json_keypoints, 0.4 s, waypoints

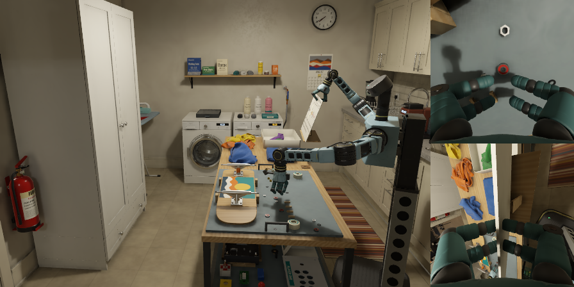R 483 -418 411, 42 13 -90, -86 -27 -44, 0, tips 19 -7 107, 19 6 108, -19 6 108, -19 -7 108. L 477 452 41, 0 0 -100, 0 -100 0, 22, tips 19 19 109, 19 -19 108, -19 -19 109, -19 19 109. Base. Camera 54 1954 738, 45 -85 -26, -88 -47 -1
{"right": {"points": [433.2, -433.1, 518.5, 491.7, -415.0, 414.9, 474.6, -420.3, 406.2], "thumb": [18.6, -7.4, 107.1], "index": [18.6, 5.5, 107.6], "middle": [-18.6, 5.7, 107.6], "ring": [-18.6, -7.0, 108.0]}, "left": {"points": [477.6, 452.6, 160.6, 477.3, 431.4, 40.7, 477.3, 473.1, 40.6], "thumb": [18.6, 19.0, 108.5], "index": [18.6, -18.9, 108.3], "middle": [-18.6, -18.6, 108.6], "ring": [-18.6, 18.5, 108.6]}, "base": [0.0, 0.0, 0.000]}

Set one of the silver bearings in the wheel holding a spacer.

{"right": {"points": [432.7, -432.9, 519.5, 491.5, -414.7, 415.9, 474.3, -420.0, 407.2], "thumb": [18.6, 2.5, 97.4], "index": [18.6, -6.5, 99.3], "middle": [-18.6, -7.4, 98.3], "ring": [-18.6, 9.9, 89.0]}, "left": {"points": [475.5, 450.7, 129.3, 475.2, 429.3, 9.4, 475.2, 471.3, 9.3], "thumb": [18.6, 19.2, 109.2], "index": [18.6, -19.1, 108.8], "middle": [-18.6, -18.8, 109.1], "ring": [-18.6, 18.8, 109.1]}, "base": [-0.1, 0.2, 0.000]}
